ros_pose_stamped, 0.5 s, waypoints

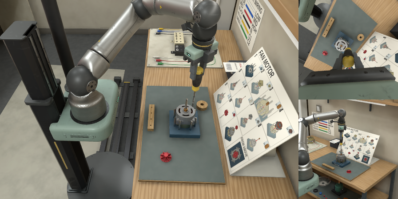R 469 -19 258, -1 2 -100, 77 64 1, 31. Base. Camera 342 -717 802, -5 72 -69, 100 5 -2
pose: {position: {x: 0.4690, y: -0.0192, z: 0.2583}, orientation: {x: -0.427, y: -0.904, z: -0.010, w: 0.009}}
gripper: {position: 0.0310}
base: {forward: 0.0000, left: 0.0000, turn_left: 0.000}

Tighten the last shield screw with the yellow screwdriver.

pose: {position: {x: 0.4681, y: -0.0201, z: 0.2631}, orientation: {x: -0.272, y: -0.962, z: -0.007, w: 0.011}}
gripper: {position: 0.0217}
base: {forward: 0.0000, left: 0.0001, turn_left: 0.000}
